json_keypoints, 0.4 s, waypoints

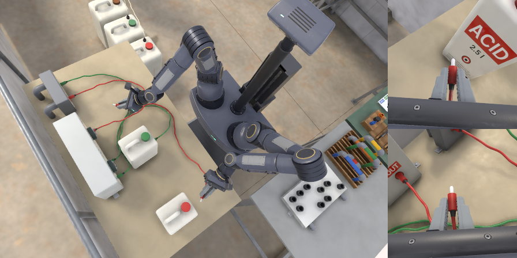R 506 -318 117, 58 -44 -68, -69 -72 -13, 13. L 418 264 108, 74 20 -64, 51 -79 35, 13. Base. Camera 650 204 1238, -31 -19 -93, -80 58 15
{"right": {"points": [435.5, -265.1, 198.5, 517.0, -306.1, 118.8, 494.1, -330.0, 114.6]}, "left": {"points": [329.2, 240.4, 184.6, 426.5, 250.8, 113.3, 409.8, 276.7, 101.8]}, "base": [0.0, 0.0, 0.000]}

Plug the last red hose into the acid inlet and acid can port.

{"right": {"points": [482.4, -249.7, 194.2, 572.2, -249.1, 114.0, 566.0, -267.6, 109.4]}, "left": {"points": [322.8, 234.0, 176.7, 415.5, 200.6, 107.5, 412.7, 218.1, 98.2]}, "base": [0.1, 0.1, 0.000]}
